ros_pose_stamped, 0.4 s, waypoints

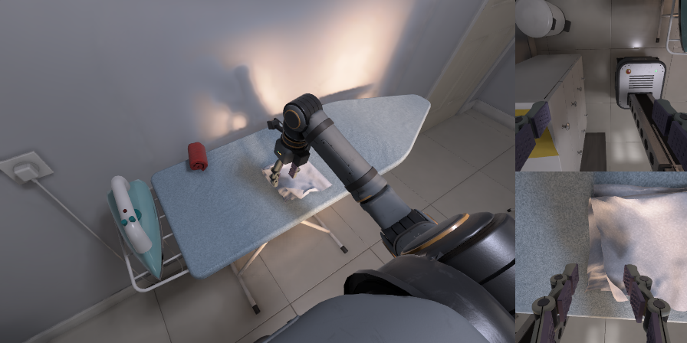R 462 -338 940, 8 5 -100, 0 -100 -5, 52. L 402 338 1197, 0 0 -100, 0 -100 0, 106. Camera 119 -40 1501, 54 -33 -77, -52 -85 0
right_pose: {position: {x: 0.4617, y: -0.3377, z: 0.9404}, orientation: {x: -0.999, y: -0.001, z: -0.040, w: 0.027}}
right_gripper: {position: 0.0518}
left_pose: {position: {x: 0.4021, y: 0.3377, z: 1.1972}, orientation: {x: -1.000, y: 0.000, z: 0.001, w: 0.000}}
left_gripper: {position: 0.1060}

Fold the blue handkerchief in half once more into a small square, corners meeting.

right_pose: {position: {x: 0.4609, y: -0.3354, z: 0.9335}, orientation: {x: -0.999, y: 0.002, z: -0.039, w: 0.023}}
left_pose: {position: {x: 0.4020, y: 0.3373, z: 1.1974}, orientation: {x: -1.000, y: 0.000, z: 0.000, w: 0.000}}
